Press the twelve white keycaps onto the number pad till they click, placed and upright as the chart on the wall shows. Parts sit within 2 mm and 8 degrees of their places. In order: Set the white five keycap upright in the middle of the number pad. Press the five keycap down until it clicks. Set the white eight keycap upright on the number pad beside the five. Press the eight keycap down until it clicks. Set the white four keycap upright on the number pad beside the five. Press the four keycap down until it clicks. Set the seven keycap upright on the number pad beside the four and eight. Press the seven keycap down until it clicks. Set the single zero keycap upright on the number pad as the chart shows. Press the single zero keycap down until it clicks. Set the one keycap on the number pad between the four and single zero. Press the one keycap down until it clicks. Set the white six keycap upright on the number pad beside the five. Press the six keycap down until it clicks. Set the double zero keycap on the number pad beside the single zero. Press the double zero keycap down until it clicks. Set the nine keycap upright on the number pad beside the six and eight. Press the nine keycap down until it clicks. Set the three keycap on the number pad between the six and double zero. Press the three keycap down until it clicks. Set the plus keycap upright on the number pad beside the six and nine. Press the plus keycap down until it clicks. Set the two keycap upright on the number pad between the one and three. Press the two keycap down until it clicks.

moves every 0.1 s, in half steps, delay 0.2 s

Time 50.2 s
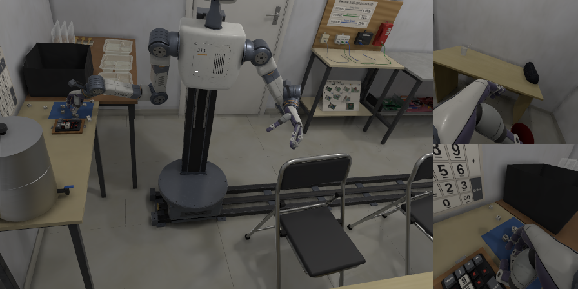C538 R346729574462588470438501579009t517530606i517565608m507543574r491540566l479539559e446714611 L585673489440556443435508575096t515512623i521394624m504394625r487393622l472396602e617702597

R490522556501576498500e463508428
R492526545501562498500e466504442
R495528530501544498500e476502463
R496522514501524498500
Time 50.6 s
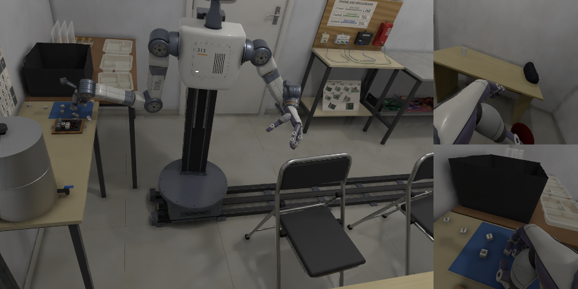C538 R343732587453588493488501599009t517530606i517565608m507543574r491540566l479539559e442717596 L584673489440556443435508575096t515512623i521394624m504394625r487393622l472396602e617702597

R498512506
R499504502502502501500
R500500500
R500500500
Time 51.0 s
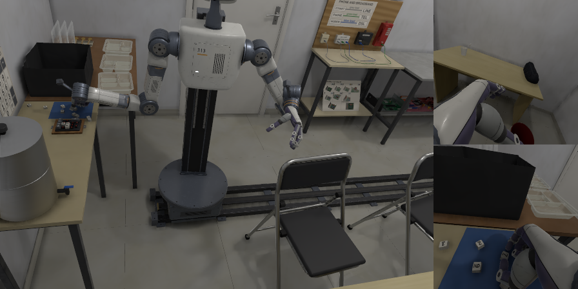C538 R343736591453588504509500600009t517530606i517565608m507543574r491540566l479539559e438717591 L584673489440556443435508575096t515512623i521394624m504394625r487393622l472396602e617702597

R499502502
R499510509
R500520514499498502500
R501522513
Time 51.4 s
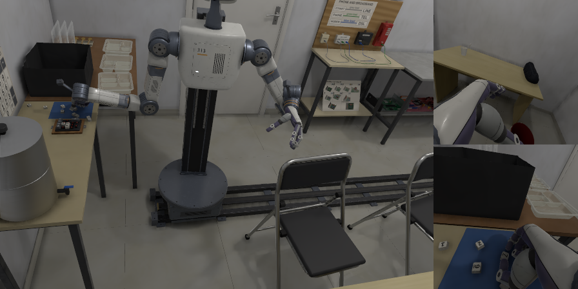C538 R342737592453588504508500600009t517530606i517565608m507543574r491540566l479539559e438717591 L585673489440556443435508575096t515512623i521394624m504394625r487393622l472396602e617702597

R501516506
R500508500
hold
hold
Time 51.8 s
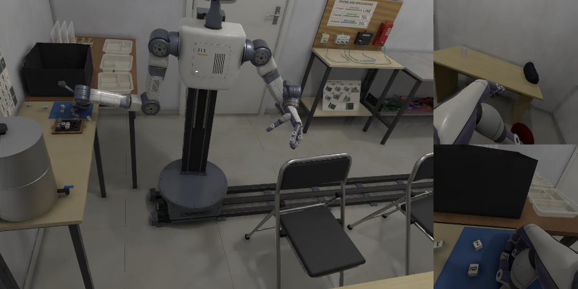C538 R343740593452588503508500600009t517530606i517565608m507543574r491540566l479539559e440718592 L585673489440556443435508575096t515512623i521394624m504394625r487393622l472396602e617702597

hold
Rt500505500i501494500
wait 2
Rt500501500i500497499
Rt500499499i500497498m500500499
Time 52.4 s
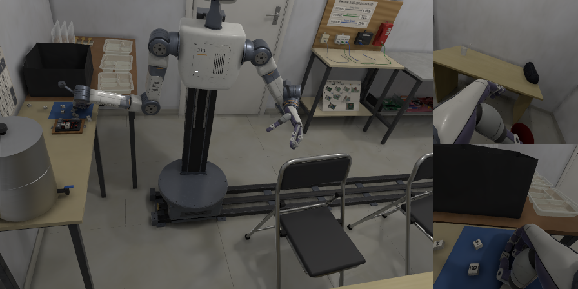C538 R343740593452588503508500600004t517533606i518561608m507543574r491540566l479539559e440718592 L585673489440556443435508575096t515512623i521394624m504394625r487393622l472396602e617702597

Rt501502498i501495497m500500497r499500497l500501498
Rt501504497i501494497l501500497
Rm500500497r500500497l501500497
Rt500506497i501493497m500500497r500500497l501501498
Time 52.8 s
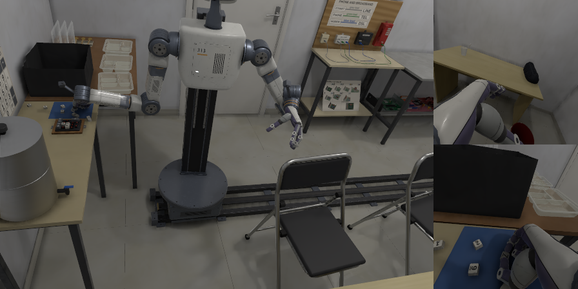C538 R343740593452588503508500600004t517532606i518559608m507543573r490540565l479539559e440718592 L585673489440556443435508575096t515512623i521394624m504394625r487393622l472396602e617702597

Rm500500497l500500498
Rm500500497r500500497l500500498
Rt500506497m500500497r500500497l500500498
hold
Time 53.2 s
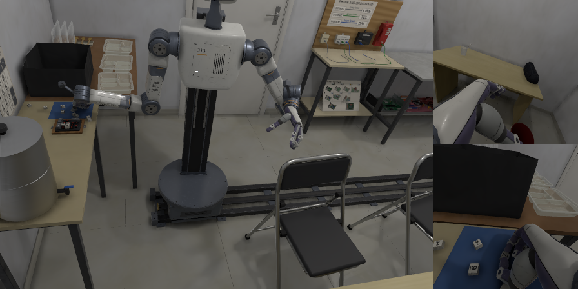C538 R343740593452588503508500600004t518533606i518559608m507543569r490540561l479540555e440718592 L585673489440556443435508575096t515512623i521394624m504394625r487393622l472396602e617702597

Rm500500497r500501497l500501498
R500494500500498500500
R499484497500492500500
R501474491500478500500m500501498r500501499l500501499
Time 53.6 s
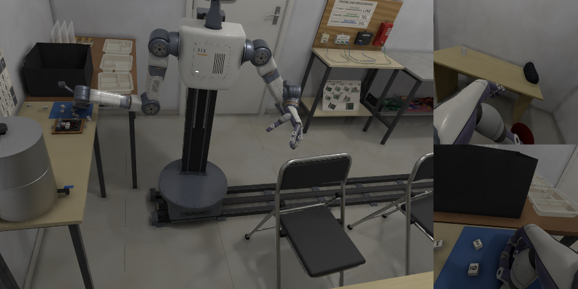C538 R343740593452588503507500600004t518533607i518559608m507544566r490541558l479540553e440718592 L585673489440556443435508575096t515512623i521394624m504394625r487393622l472396602e617702597

R501468484500458500500
R501466477500438500500e526492570
R501470472500424500500m500501499r499501499l500501499e530484589
R501476469500418500500e528476600
